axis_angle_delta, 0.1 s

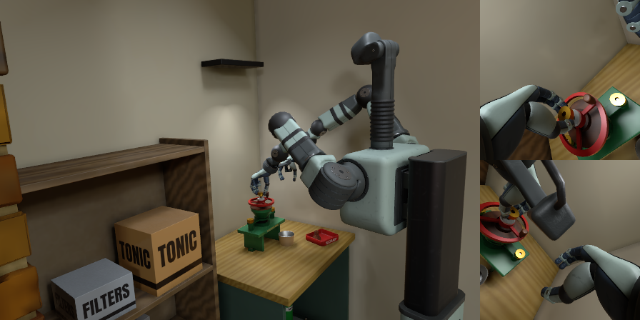R 576 -158 263, 0 0 -100, 97 24 0, 47, tips 12 9 104, 20 69 105, 5 68 106, -8 33 55. L 587 0 230, 1 2 -100, -95 -31 -1, 20, tips 13 -23 104, 20 -56 105, 5 -55 105, -9 -36 47. Base. Camera -462 957 639, 76 -62 -18, -64 -77 -5

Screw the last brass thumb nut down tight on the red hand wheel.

right position: 0.0 0.0 0.0; rotation: -0.55 -0.14 -0.82 0.2; gripper: 4.6; thumb: 0.0 0.0 0.0; index: 0.0 0.1 0.0; middle: 0.0 0.0 0.0; ring: 0.0 0.0 0.0
left position: 0.0 0.0 -0.6; rotation: 0.08 0.02 -1.00 0.5; gripper: 0.5; thumb: 0.2 -2.1 -0.7; index: -0.1 1.1 -0.3; middle: 0.0 0.9 -0.4; ring: 0.0 0.0 0.0
base: 0.0 0.0 0.0
